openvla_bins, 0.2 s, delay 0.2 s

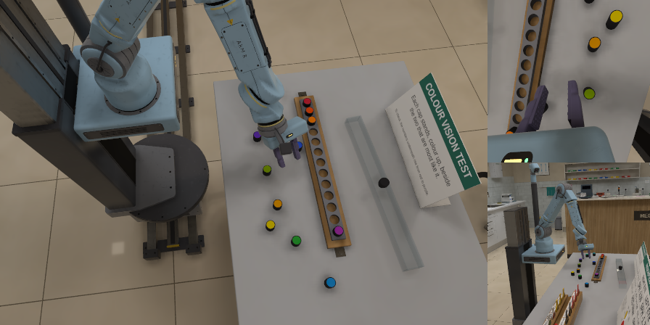R 97 -3 839, 30 81 51, -87 45 -19, 33. Base. Camera 837, -2 -42 -91

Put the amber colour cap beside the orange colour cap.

119 151 126 129 129 134 118 128 128 128
